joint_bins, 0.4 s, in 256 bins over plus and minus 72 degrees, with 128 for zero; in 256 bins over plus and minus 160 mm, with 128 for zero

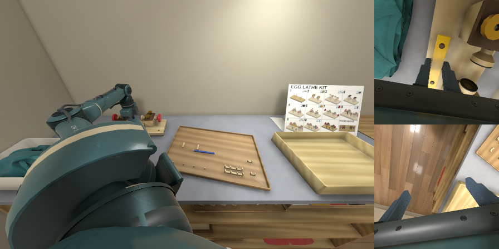R joints 127 21 -105 77 -57 97 -126, 479 -95 334, 0 0 -100, 0 100 0, 110. L joints 110 113 -104 64 81 -91 -82, 139 760 74, 0 1 -100, 55 84 1, 23. Torso joints 367. Base. Head 57 34. Camera 77 74 493, 45 69 -56, 84 -54 0

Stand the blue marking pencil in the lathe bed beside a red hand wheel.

128 128 128 128 128 128 128 255 128 128 128 128 128 128 128 83 128 128 128 128 128 128
